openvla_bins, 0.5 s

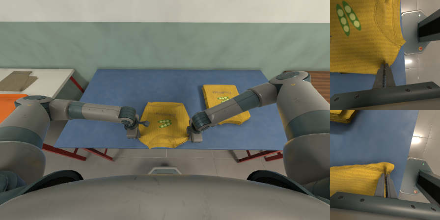R 164 179 720, -1 50 87, 1 87 -50, 5. L -175 169 729, 0 56 83, 1 83 -56, 4. Base. Head 0 56. Camera 716, 0 -56 -83

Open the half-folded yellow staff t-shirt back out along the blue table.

127 118 120 122 131 128 0 128 115 119 128 128 128 0 128 128 128 128 128
